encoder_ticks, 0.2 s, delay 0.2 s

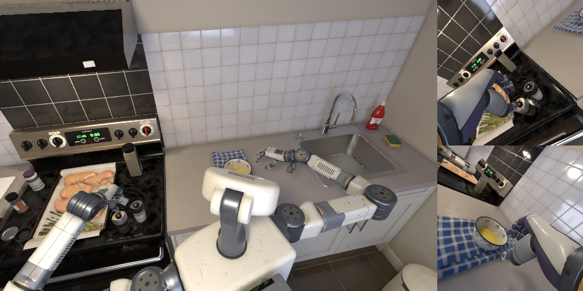R joints 91 106 -94 116 130 -29 -48, 463 -416 1067, 41 24 -88, 75 46 48, 40, tips 15 19 124, 21 75 126, 4 74 126, -12 74 122, -27 77 109. L joints 88 82 -62 131 82 -69 33, 460 275 1153, 17 -6 -98, -93 33 -18, 24, tips 15 -28 124, 24 -66 125, 6 -67 125, -10 -40 67, -22 -39 60. Torso joints 709. Base. Camera -218 159 1878, 71 -34 -62, -45 -89 -2
3079,3257,976,3366,3530,1712,1503,40,15,19,124,21,75,126,4,74,126,-12,74,122,-27,77,109,3044,2979,1341,3537,2984,1265,2418,24,15,-28,124,24,-66,125,6,-67,125,-10,-40,67,-22,-39,60,709,0,0,2048

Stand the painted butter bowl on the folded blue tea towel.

3098,3300,1069,3297,3548,1534,1514,40,15,20,124,21,74,126,4,74,125,-12,75,122,-28,77,110,3045,2979,1341,3537,2984,1264,2418,24,15,-27,124,24,-66,125,6,-67,125,-10,-40,67,-21,-39,60,709,0,0,2048
